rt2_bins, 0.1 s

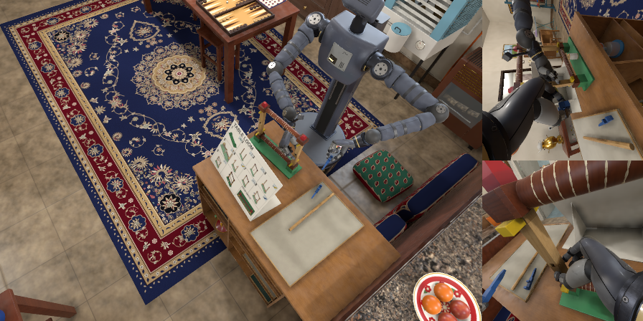R 629 207 147, 1 82 -58, 100 -2 0, 7, tips 15 30 124, 16 60 126, 7 44 72, -9 40 63, -21 39 57. L 515 341 172, 74 12 -66, -17 98 -2, 2, tips 15 -35 124, 16 -59 125, 7 -45 63, -10 -42 56, -22 -42 51. Base. Camera 1419 583 1499, -36 -35 -87, -74 67 4

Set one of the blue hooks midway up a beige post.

0 128 128 128 128 128 128 255 128 128 128 128 128 128 128 128 128 128 128 128 129 129 127 123 111 131 127 128 123 255 128 128 128 128 128 128 128 128 128 128 128 128 128 128 128 128 128 128
